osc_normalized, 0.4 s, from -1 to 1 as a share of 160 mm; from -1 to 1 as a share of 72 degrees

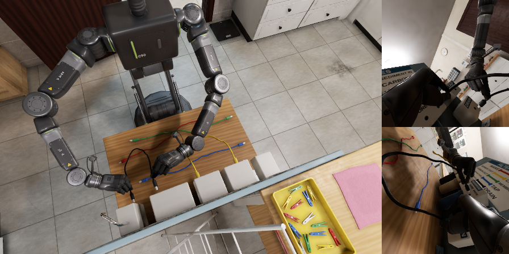R 607 -293 98, 48 24 -84, 12 93 34, 0, tips 15 38 125, 16 54 126, 6 45 63, -11 43 56, -22 42 51. L 607 -159 200, 48 -78 -41, 6 49 -87, 0, tips 15 -40 125, 16 -56 127, 6 -45 62, -10 -43 56, -22 -42 51. Base. Camera 777 -79 1048, -35 15 -93, 35 94 2

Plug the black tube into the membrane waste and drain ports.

[0.026, -0.002, 0.002, 0.001, 0.002, 0.003, 1.00, 0.000, 0.000, 0.000, 0.000, 0.000, 0.000, 0.000, 0.000, 0.000, 0.000, 0.000, 0.000, 0.000, 0.000, 0.000, 0.023, 0.001, 0.005, 0.000, -0.003, -0.001, 0.99, 0.000, 0.000, 0.000, 0.000, 0.000, 0.000, 0.000, 0.000, 0.000, 0.000, 0.000, 0.000, 0.000, 0.000, 0.000, 0.000, 0.000, 0.000]
